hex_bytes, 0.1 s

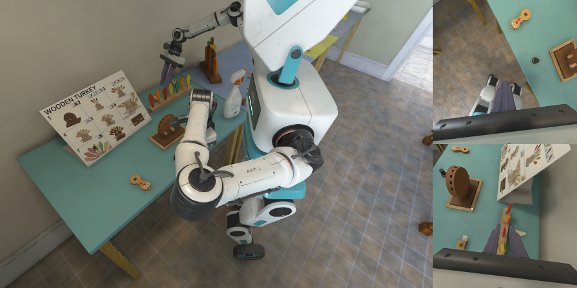R -235 688 1013, -33 87 -37, -79 -4 61, 25. L -15 638 494, 0 100 0, -50 0 86, 0. Base. Camera 820, 6 75 66, 100 -7 0

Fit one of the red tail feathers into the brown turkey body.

7BC7FF87B7FC7FA813CEA800800800800800800FF2800800800
